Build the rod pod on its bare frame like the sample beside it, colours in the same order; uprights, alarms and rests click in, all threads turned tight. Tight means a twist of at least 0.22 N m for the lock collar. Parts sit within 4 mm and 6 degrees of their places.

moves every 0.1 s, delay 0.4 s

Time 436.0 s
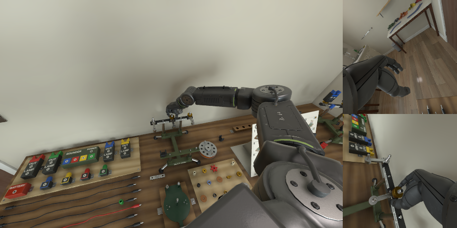C543 R503630383502600499414503551021t512516605i512562606m506538553r492534548l481534544e578562329 L302609231501600499582500558044t512489605i520433605m506432605r492466555l482467550e378549197 E470543

Rm500500505r500500502l500500503
R501498498500499500500m500499504
R501499499m500499503r500500502l500500502
Rm500500502
R501500500r500500502
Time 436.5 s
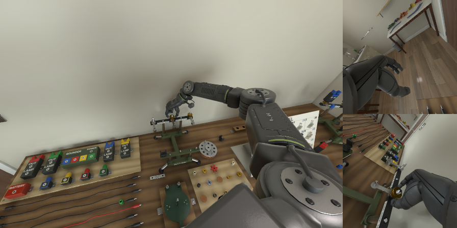C543 R502629383500600500400500495021t512516605i512562606m506537557r492534551l482533547e571566331 L302608231501600499582500558044t512489605i520433605m506432605r492466555l482467550e379549196 E470543

Rt500505500i500495500r500499502l500500501
R502500499500501500500i500494500
Rt500505500i500494500
R502500499500502500500t500502500
R501500500500510500500t501506499i501492498
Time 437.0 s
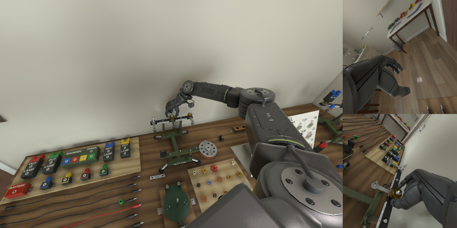C543 R502629383500600500400500494020t512516605i512562606m506537562r492534554l482533549e571566331 L302608231500600499582500558044t512489605i520433605m506432605r492466555l482467550e378549196 E470543

R502500500500529499500t501513497i502486496m500500497r500500498l500500498
R502500500501547499500t502518494i503481493l501500498
R502499499501556500500i503482494r500500497
R501499497501557501500t503518495i503481494m500500497l501500498
R500499497501557502500r500500498
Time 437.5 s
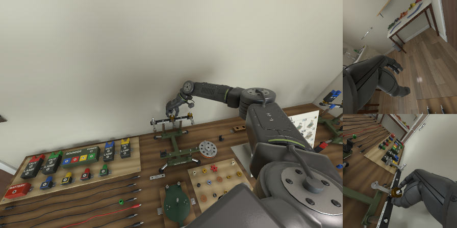C543 R502629383500600500400500498014t512520605i512557606m506537562r492533555l482533550e571566331 L302608231501600499582500558044t512489605i520433605m506432605r492466555l482467550e379549196 E470543

R500499498501559502500m500500497r500500498l500500498
R499499499502564501500
R499499500502568501500t505517495m500500497r500500498l500500498
R499499500502571500500
R499499499502568500500e455505515
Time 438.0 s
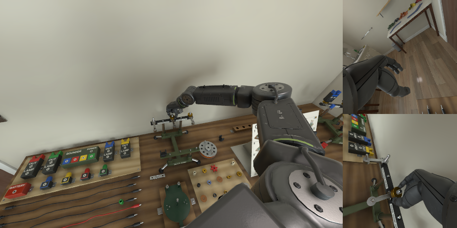C543 R503630383502600499423502564012t511522604i513556605m506537558r492533552l483533547e578560329 L302608231500600499582500558044t512489605i520433605m506432605r492466555l482467550e378549197 E470543

R499498499502549499500t505518495m500501498r499501498l500501498
R500498499501527499500
hold
R501499499500503500500
hold
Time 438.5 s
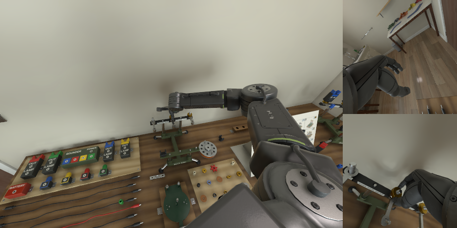C543 R502630383500600499505501600012t511522604i513556605m506537554r492533549l482533545e569563333 L302608231500600499582500558044t512489605i520433605m506432605r492466555l482467550e378549197 E470543

R500499499t506518495r500501499l500501500
Rt505513497i501487496
Rt503507499i501493499e495495502
R500499499500499500500t499500500i501500500r500499501l500499500
Rt500499500i501501500
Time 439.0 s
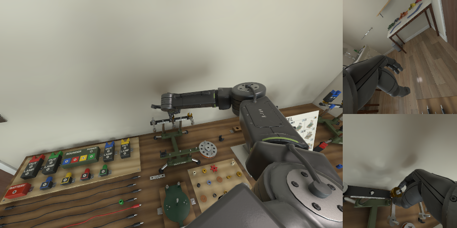C543 R502630383500600500529500596012t511522604i513556605m506538552r491534548l482534543e564563334 L302608231500600499582500558044t512489605i520433605m506432605r492466555l482467550e378549196 E470543

R500499499500498500500t500499500i500501500e498494501
R501499500500487500500t500498500i500501500e506493499
R501500500500466500500t500497500i500502500
R502500499499446500500t501496500i500504500m500499504r500500503l501499502
R503500499499434500500t501498500m500498506l501499503
